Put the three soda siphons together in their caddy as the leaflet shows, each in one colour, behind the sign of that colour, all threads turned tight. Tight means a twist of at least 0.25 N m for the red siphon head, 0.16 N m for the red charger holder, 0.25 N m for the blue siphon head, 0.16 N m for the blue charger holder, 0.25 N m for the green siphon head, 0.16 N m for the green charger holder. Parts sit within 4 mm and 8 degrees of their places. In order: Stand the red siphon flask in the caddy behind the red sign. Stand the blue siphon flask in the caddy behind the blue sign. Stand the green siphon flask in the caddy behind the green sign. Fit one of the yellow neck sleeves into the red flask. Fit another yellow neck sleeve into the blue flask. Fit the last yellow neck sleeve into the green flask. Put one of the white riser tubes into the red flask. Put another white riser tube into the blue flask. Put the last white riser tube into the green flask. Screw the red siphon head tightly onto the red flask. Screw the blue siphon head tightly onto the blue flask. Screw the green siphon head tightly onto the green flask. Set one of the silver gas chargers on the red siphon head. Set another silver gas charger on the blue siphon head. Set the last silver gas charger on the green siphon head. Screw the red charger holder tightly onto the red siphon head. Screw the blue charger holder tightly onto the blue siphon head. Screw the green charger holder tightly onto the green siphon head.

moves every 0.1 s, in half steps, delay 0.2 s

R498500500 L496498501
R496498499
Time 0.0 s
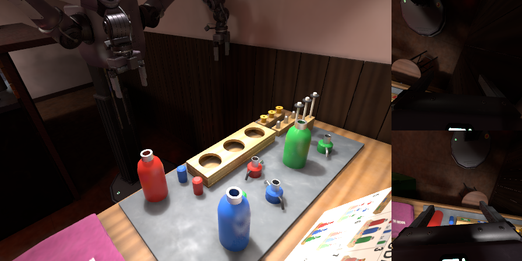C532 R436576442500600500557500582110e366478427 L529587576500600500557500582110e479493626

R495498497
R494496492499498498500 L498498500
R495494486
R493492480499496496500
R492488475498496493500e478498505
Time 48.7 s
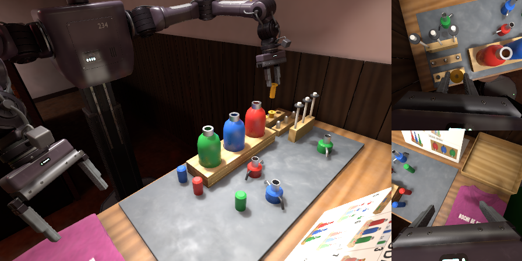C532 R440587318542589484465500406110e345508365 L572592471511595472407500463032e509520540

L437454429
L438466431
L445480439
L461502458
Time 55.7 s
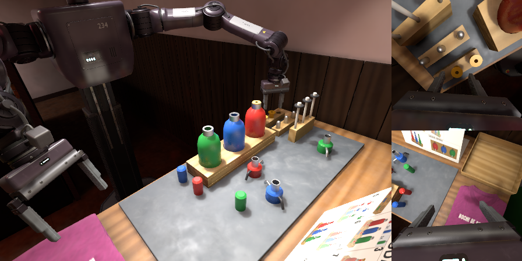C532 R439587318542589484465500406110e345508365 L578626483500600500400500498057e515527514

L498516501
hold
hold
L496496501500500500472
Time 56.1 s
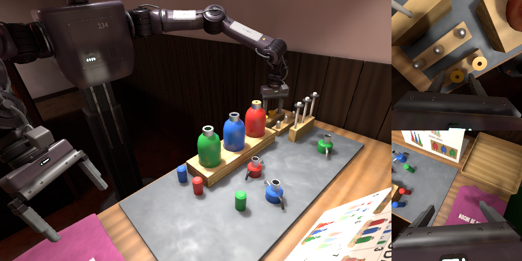C532 R440587318542589484465500406110e345508365 L578632483500600500400500498057e515530512

hold
hold
hold
hold
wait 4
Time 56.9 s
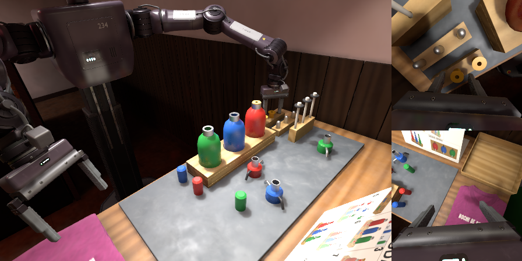C532 R439587318542589484465500406110e345508365 L578631483500600500400500498048e515530512

hold
L496494501
L496474501500500500495
L496450499
L498426493e500480502
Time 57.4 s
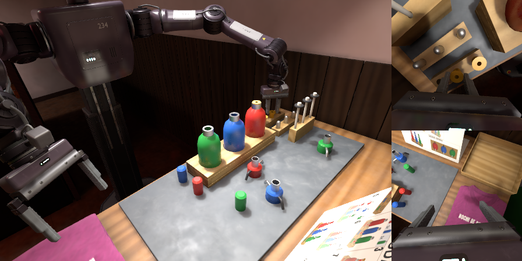C532 R440587318542589484465500406110e345508365 L578631483500600500400500498032e515530512

L496410483e501472494
L492408465
L492416449
L487424435
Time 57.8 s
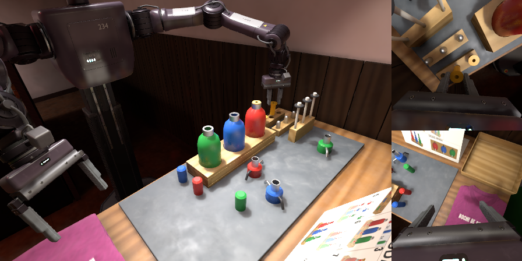C532 R439586318542589484465500406110e345508365 L578616481500600500400500498032e515524515

L483426428
L474432428
L466436430e490466450
L459438430e485458451
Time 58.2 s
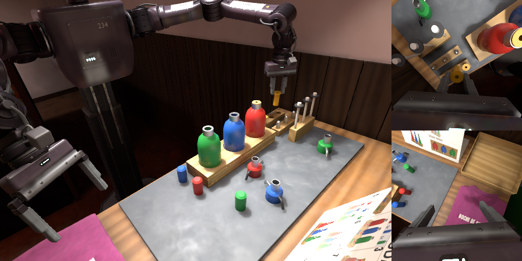C532 R440587318542589484465500406110e345507365 L577599467500600500400500498032e515517507

L453440431e484462455
L446446433e485468461
L439452436e482462465
L433456438e480462471
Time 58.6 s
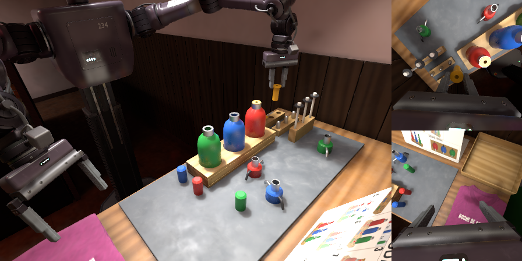C532 R439587318542589484465500406110e345508365 L569585451500600500400500498032e512508499

L427458443e481466477
L420464450e481466483
L414472454e479460487
L409484459e482470487
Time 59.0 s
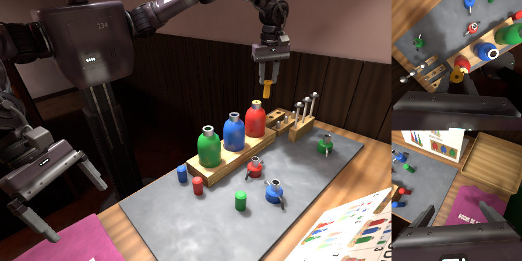C532 R439587318542589484465500406110e345508365 L555575436500600500400500498032e508499495

L409498468e487482493
L419518476e493490494
L437534487e501504494
L462544495e508518494
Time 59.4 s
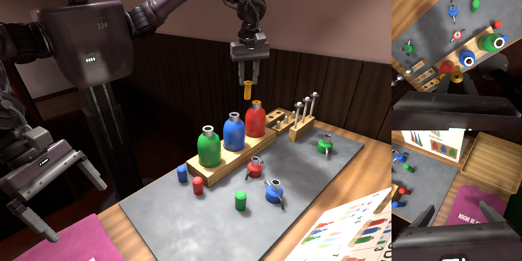C532 R439587318542589484465500406110e345508365 L535572426501600500400501498032e505492495

L482542500e508520492
L493524502
hold
hold
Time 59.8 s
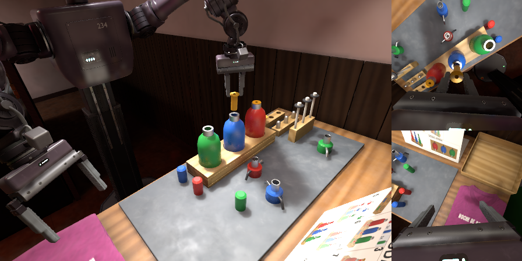C532 R439587318542589484465500406110e345508365 L526581424500600500400500498032e506494495

hold
hold
hold
L501500502
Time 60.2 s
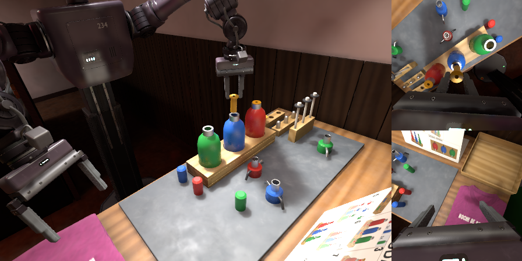C532 R439587318542589484465500406110e345507365 L525581424500600500400500498032e506494495

hold
L501500504
hold
hold
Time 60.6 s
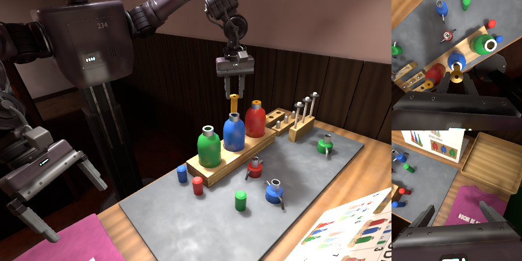C532 R439587318542589484465500406110e345507365 L526582424500600500400500498032e506494495

hold
L500502502
L500508500
L500514500
L500520502
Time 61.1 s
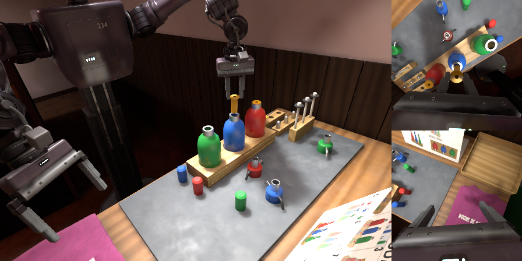C532 R439587318542589484465500406110e345507365 L526582424500600500400500498032e506494495

L499528504
L497534503
L498540501
L497544503
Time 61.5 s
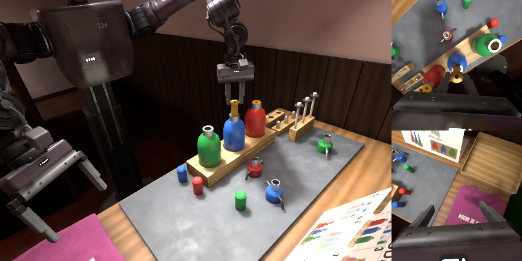C532 R439587318542589484465500406110e345507365 L526588424500600500400500498032e507497494

L497536503
L500524502
L498514501
L498506501
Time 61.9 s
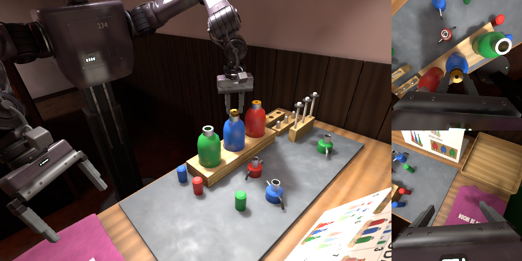C532 R439587318542589484465500406110e345507365 L526597424500600500400500498032e509501493

hold
hold
hold
L499500504500500500524
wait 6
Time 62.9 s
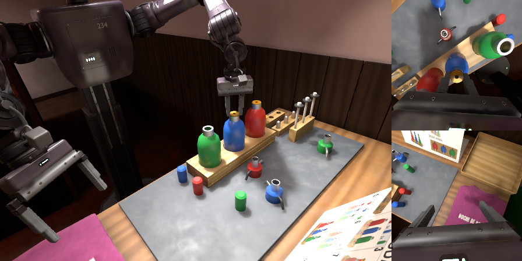C532 R439587318542589484465500406110e345507365 L526598424500600500400500498032e509502493

hold
L500502502
hold
L500486502
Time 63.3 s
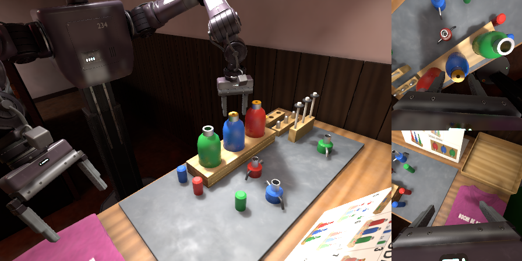C532 R439587318542589484465500406110e345507365 L526598424500600500400500498056e509502493

L499464506
L508450516
L523452532
L541466551
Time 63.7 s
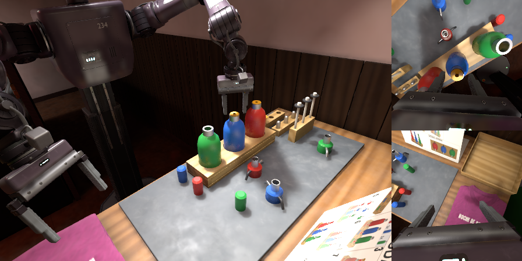C532 R439587318542589484465500406110e345507365 L526595424500600500400500498056e509500494

L555484569
L563502579
L565516582
L563526579
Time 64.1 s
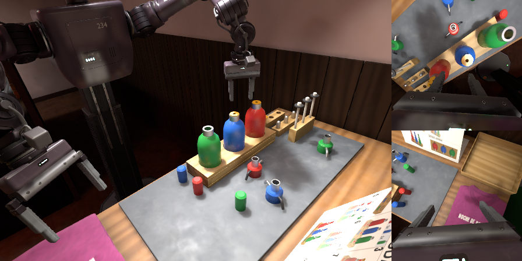C532 R439587318542589484465500406110e345507365 L535587434500600500400500498056e509498503

L562532577
L558540574e511540530
L557548571e512548526
L553558569e510546517
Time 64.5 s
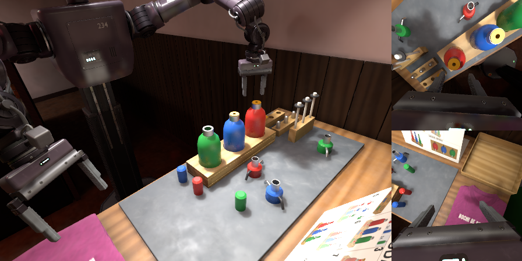C532 R439587318542589484465500406110e345507365 L549593452500600500400500498056e511502513

L549564561e510550509
L539572553e510554502
L531578541e508550492
L520574528e507544489
